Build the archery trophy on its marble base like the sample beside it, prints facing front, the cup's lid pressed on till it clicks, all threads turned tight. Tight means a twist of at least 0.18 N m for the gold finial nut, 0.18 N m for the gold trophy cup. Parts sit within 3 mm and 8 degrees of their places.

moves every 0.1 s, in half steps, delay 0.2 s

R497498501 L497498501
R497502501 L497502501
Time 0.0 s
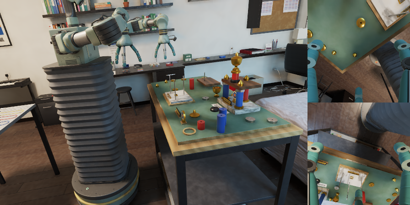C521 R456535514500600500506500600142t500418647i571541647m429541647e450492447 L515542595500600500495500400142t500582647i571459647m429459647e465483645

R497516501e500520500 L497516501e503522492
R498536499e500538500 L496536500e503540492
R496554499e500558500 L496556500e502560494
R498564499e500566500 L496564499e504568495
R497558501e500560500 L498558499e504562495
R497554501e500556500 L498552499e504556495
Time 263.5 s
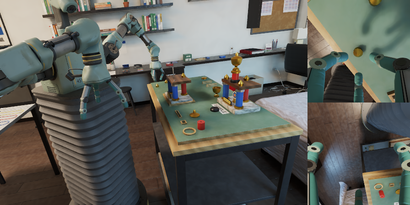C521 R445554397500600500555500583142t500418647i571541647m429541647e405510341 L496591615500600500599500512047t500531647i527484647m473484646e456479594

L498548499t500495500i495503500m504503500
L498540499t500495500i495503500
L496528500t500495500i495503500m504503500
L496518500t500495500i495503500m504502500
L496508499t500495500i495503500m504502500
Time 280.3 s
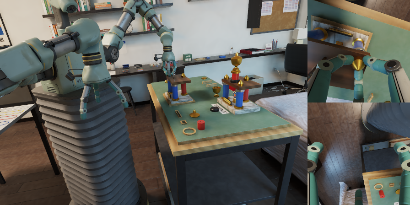C521 R445554397500600500555500583142t500418647i571541647m429541647e406510342 L518567552500600500420500561020t500518646i516490646m485491646e474454562

L496496499500506500500
L496496499500540500500
L498496499500582500500
L497496501500618500500
L497496501500632500500
L497496501502636501500
L498496499502636501500i485511491m516508491
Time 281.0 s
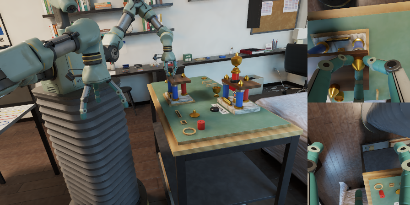C521 R445554397500600500555500583142t500418647i571541647m429541647e406510341 L518567552500600500465500594020t500517646i516490646m484491646e472457568

L498496499502638501500i486511492m515508492
L498496499500638500500t500489495
L498496499500638500500
L497496501500636500500t500488494i485511491m516508491
L498496499500636500500
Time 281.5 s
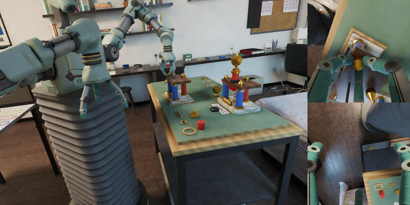C521 R445554397500600500555500583142t500418647i571541647m429541647e406510341 L518567552500600500559500581020t500517646i516490646m484491646e470463575

L498496499500636500500t500489495i486511492m515508492
L498496499500638500500t500487494i484512490m517509491
L497496501500638500500t500485493i482513489m519510489
L497496501500638500500t500484492i480514487m521511487
L497496501500638500500
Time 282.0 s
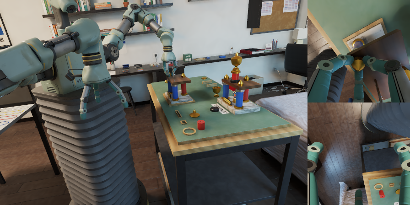C521 R445554397500600500555500583142t500418647i571541647m429541647e406510342 L518567552500600500600500496020t500517646i516490646m484491646e468467580

L498496499501638498500
L498494499501636498500
L498494499500636500500
L498494499500636500500
L498496499500638500500
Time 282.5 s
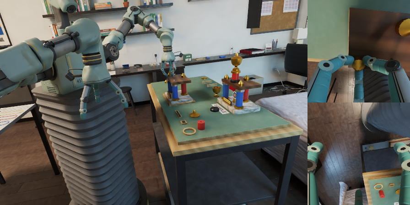C521 R445553397500600500555500583142t500418647i571541647m429541647e406510342 L518568552500600500551500414020t500517646i515490646m484491646e468470583

L498494499500638500500
L497494501500638500500
L497494501500638500500
L497494501500638500500i481515487m522510487
L498494499501638498500
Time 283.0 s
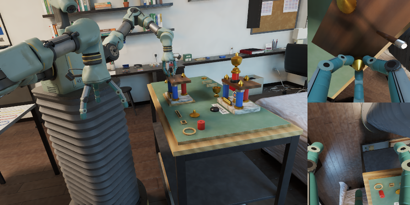C521 R446554397500600500555500583142t500418647i571541647m429541647e406510341 L518568552500600500457500410020t500517646i515490646m484492646e467472584

L498494499500636500500
L498494499500632500500
L498494499500598500500
Lt500485493i483513489m518509490
L496494499t500484492i481513488m520509489
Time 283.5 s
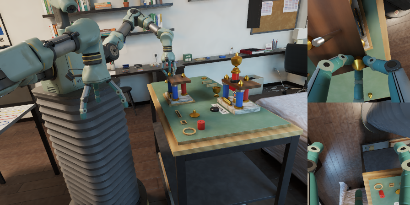C521 R445553397500600500555500583142t500418647i571541647m429541647e406510341 L518568552500600500402500482020t500518646i516491646m485491646e467473585

Lt500483492i480514487m521510488
hold
Lt500486493i483512490m518508490
hold
Lt500490496i489509494m512505494
Lt500496499i496503498m505502498
Lt500501500i501500500m499500500
Lt500502500i501499500m499499500
Lt500503500i502499500m498499500
Lt500504499i503498499m497498499
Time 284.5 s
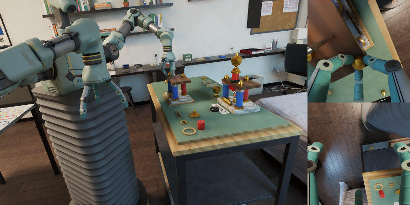C521 R445554397500600500555500583142t500418647i571541647m429541647e405510341 L518567552500600500400500490024t500520647i518490647m483490647e467473585

Lt500504500i504498500m496497500
Li503498500m496498500
Lt500502500
hold
hold
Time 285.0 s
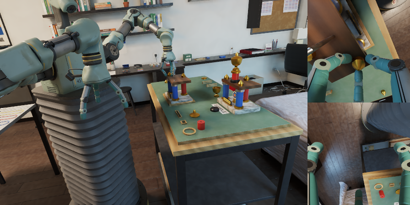C521 R445554397500600500555500583142t500418647i571541647m429541647e406510341 L518567552500600500400500490033t500525647i521488646m479488646e467473585

L496490499
L496484499500496500500
L498482499500462500500
L498488499500418500500
L498494499500382500500
L496498499500368500500
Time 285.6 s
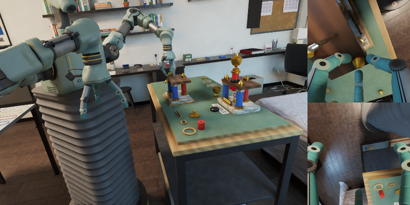C521 R445554397500600500555500583142t500418647i571541647m429541647e406510341 L518565552500600500404500473034t500525646i522487646m478488647e466472585

L496498499501364498500
L496496499501364498500
L498496499501362498500
L498496499498362499500
L498496499498362499500
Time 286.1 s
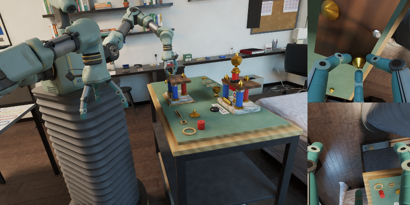C521 R445554397500600500555500583142t500418647i571541647m429541647e406510341 L518565552500600501468501405034t500525646i522487646m478488647e466470584

L497498501500364500500
L497498501501364498500e509484482
L498498499501364498500
L498496499501362498500
L496496500500362500500
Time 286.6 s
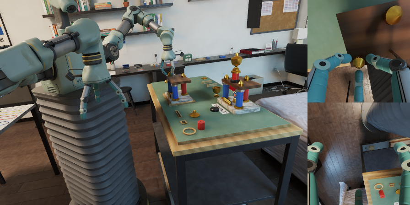C521 R445554397500600500555500583142t500418647i571541647m429541647e406510341 L518565552500600500561500421034t500525646i522487646m478488647e467467581

L497496501498362499500
L497496501500364500500
L497496501501364498500
L496496500500364500500
L496498500501362498500
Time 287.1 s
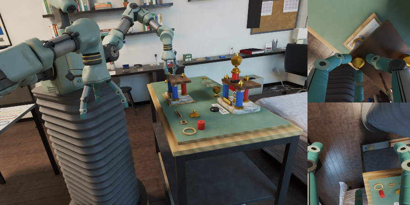C521 R445553397500600500555500583142t500418647i571541647m429541647e406510341 L518565552500600500600500508034t500525646i522487646m478488647e468464578

L496496500498362499500
L496498500501362498500
L496496499498362499500
L496496499500364500500
L496496499500364500500
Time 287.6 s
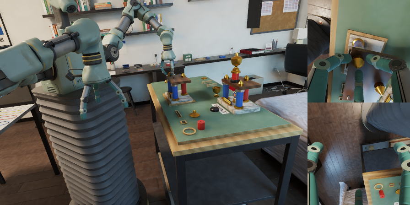C521 R445554397500600500555500583142t500418647i571541647m429541647e406510341 L518565552500600500556500583034t500525646i522487646m478488647e469461574

L496496500500364500500e512484473
L496498500501362498500e506494489
L496498499499362497500
L496498500501368498500
L497504501500402500500
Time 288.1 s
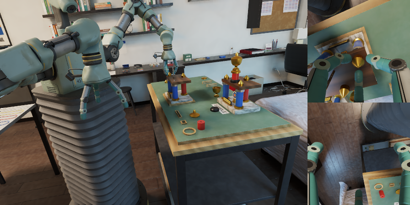C521 R445554397500600500555500583142t500418647i571541647m429541647e406510342 L518565552500600500453500588034t500525646i522487646m478488647e470456568

L498510499500446500500
L499510497
L496506499
hold
hold
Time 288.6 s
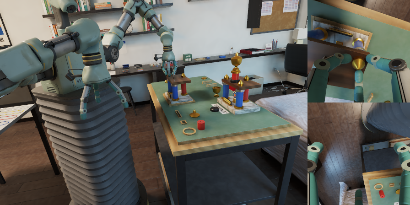C521 R446554397500600500555500583142t500418647i571541647m429541647e406510342 L518567552500600500420500560034t500525646i522487646m478488647e473455564

hold
hold
L498496499t500495500i496502500m504502500
hold
Lt500495500i496502500m504502500
Lt500495500i496503500m504502500
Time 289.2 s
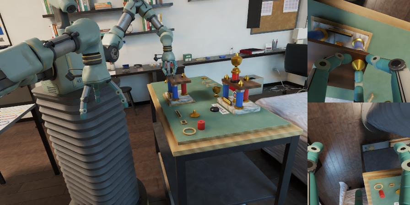C521 R445554397500600500555500583142t500418647i571541647m429541647e406510342 L518567552500600500421500561029t500522647i519489647m480489647e473455564

Lt500495500i496503500m504502500
Lt500499500i500501500m504502500
Lt500497498i496502498m503502498
Lt500491496i488507494m511507494
L496496499t500486494i483510491m515509491
Lt500487494
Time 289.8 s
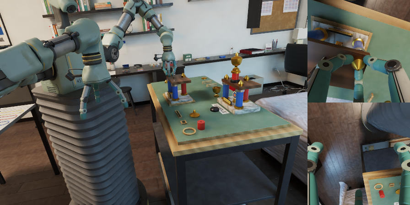C521 R445554397500600500555500583142t500418647i571541647m429541647e406510342 L518567552500600500421500561022t500518646i517490647m484491646e473455564

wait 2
L496494499500520500500
L497494501500562500500
L497496501500602500500
L497496501500628500500
L497494501500636500500
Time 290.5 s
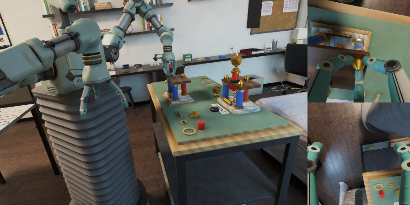C521 R446554397500600500555500583142t500418647i571541647m429541647e406510341 L518567552500600500440500580020t500517646i516489646m484492646e472456567

L498494499500638500500i486511492m515507492
L498496499500636500500
L498494499501638498500
L498494499501638498500
L498494499502638501500
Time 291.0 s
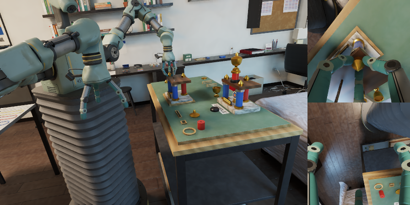C521 R446554397500600500555500583142t500418647i571541647m429541647e406510341 L518567552500600500533500594020t500517646i516489646m484491646e470462575

L498494499502638501500
L496494499502638501500t500489495i486512492
L496494499500638500500t500488494i486513490m517507491
L496494499500638500500t500489495i487512491m516507492
L496494500500638500500
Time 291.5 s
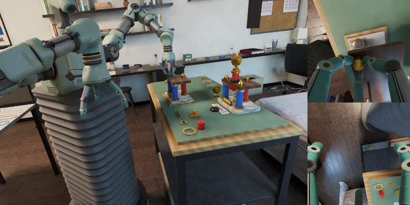C521 R446554397500600500555500583142t500418647i571541647m429541647e406510341 L518567552500600501594500533020t500517646i516490647m484491646e469465578

L496494500500638500500m515507492
L496494500500638500500t500487493i484513490m517508490
L498494499500638500500t500485493i482514489m519509489
L498494499500638500500t500483491i481515487m521510487
L498494499500638500500m521510488
